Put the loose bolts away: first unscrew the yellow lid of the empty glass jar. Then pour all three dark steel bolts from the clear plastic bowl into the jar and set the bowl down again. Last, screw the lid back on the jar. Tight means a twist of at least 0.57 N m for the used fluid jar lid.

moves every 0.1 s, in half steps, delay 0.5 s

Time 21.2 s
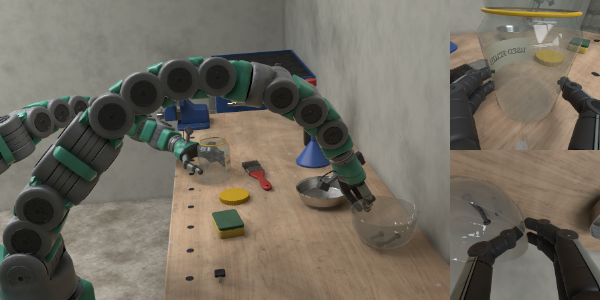C520 R572654556538591517459500591000t500492645i512506646m488506646e488565535 L478661653571522433431500427089t500556645i512450646m488450646e385615666

R500488500
R500476500
R500462500
R502454499
R500460500
R497472499
R500484500
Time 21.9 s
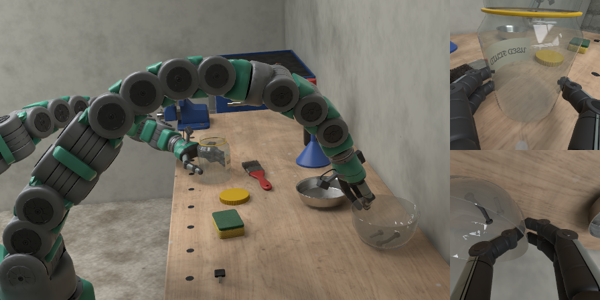C520 R572652556538591517459500591000t500492645i512506646m488506646e488564535 L478661653571522433431500427089t500556645i512450646m488450646e385615666

R500494500m500486493
R500500500
hold
R498498501
R495490507
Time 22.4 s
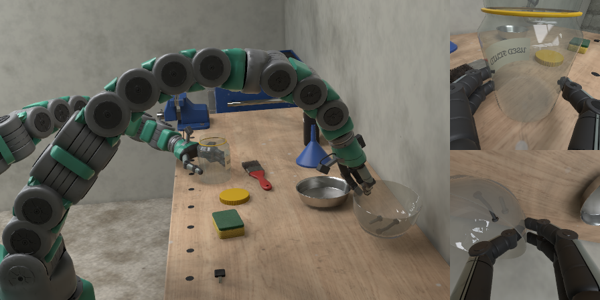C520 R572643556538591517459500591000t500492645i512506646m488506645e486560534 L478661653571522433431500427089t500556645i512450646m488450646e385615666

R486478516497502499500
R473462531
R457446545495502498500e449468545
R439434563495502498500
R426428576492502497500
